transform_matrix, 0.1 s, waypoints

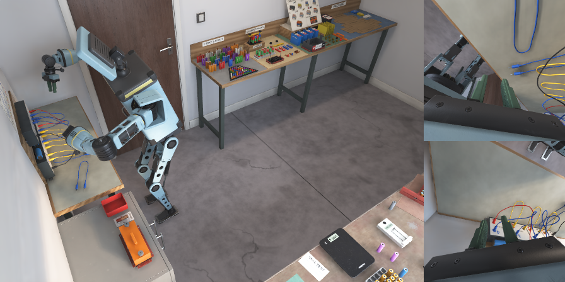R 445 -533 239, 24 15 -96, -55 84 0, 30. L 375 66 148, -32 -32 -89, 72 -69 -1, 30. Base. Camera 435 1616 1432, -37 -63 -68, -85 52 -2
right matrix: -0.804 -0.546 0.236 0.445 -0.524 0.838 0.154 -0.533 -0.281 0.000 -0.960 0.239; gripper: 0.030
left matrix: 0.611 0.724 -0.319 0.375 0.649 -0.689 -0.322 0.066 -0.453 -0.010 -0.891 0.148; gripper: 0.030
base: 0.000 0.000 0.000

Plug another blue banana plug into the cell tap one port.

right matrix: -0.761 -0.617 0.200 0.425 -0.597 0.787 0.159 -0.567 -0.256 0.002 -0.967 0.233
left matrix: 0.797 0.396 -0.456 0.401 0.347 -0.918 -0.192 -0.005 -0.495 -0.005 -0.869 0.107
